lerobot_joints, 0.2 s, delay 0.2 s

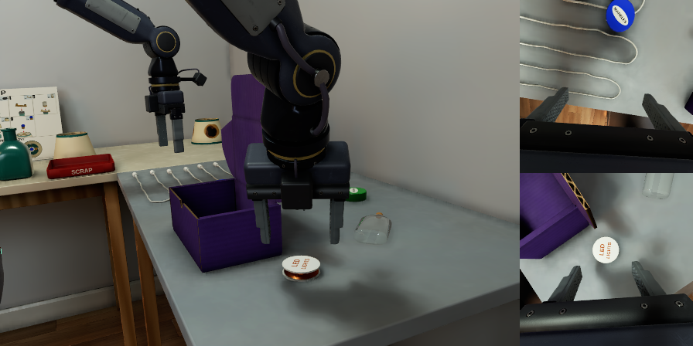R joints 24 34 17 100 -12 34 -59, 519 -229 75, 24 33 -91, 81 -58 0, 74. L joints 1 34 -9 84 -17 60 0, 520 300 124, 0 0 -100, 0 -100 0, 110. Torso joints 439. Base. Camera 247 -636 266, 46 86 -22, 87 -48 -4
{"right_j1.pos": 23.9, "right_j2.pos": 33.9, "right_j3.pos": 16.9, "right_j4.pos": 99.8, "right_j5.pos": -12.0, "right_j6.pos": 34.5, "right_j7.pos": -58.5, "right_grip.pos": 67, "left_j1.pos": 0.6, "left_j2.pos": 33.7, "left_j3.pos": -9.3, "left_j4.pos": 84.5, "left_j5.pos": -17.0, "left_j6.pos": 60.3, "left_j7.pos": 0.0, "left_grip.pos": 100, "t1.pos": 438.7, "forward.pos": 0.0, "left.pos": 0.0, "turn_left.pos": 0.0}

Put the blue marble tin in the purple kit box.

{"right_j1.pos": 20.1, "right_j2.pos": 41.8, "right_j3.pos": 14.1, "right_j4.pos": 98.0, "right_j5.pos": -14.5, "right_j6.pos": 28.3, "right_j7.pos": -55.5, "right_grip.pos": 67, "left_j1.pos": 0.6, "left_j2.pos": 33.7, "left_j3.pos": -9.3, "left_j4.pos": 84.5, "left_j5.pos": -17.0, "left_j6.pos": 60.3, "left_j7.pos": 0.0, "left_grip.pos": 100, "t1.pos": 438.7, "forward.pos": -0.1, "left.pos": -0.2, "turn_left.pos": 0.0}
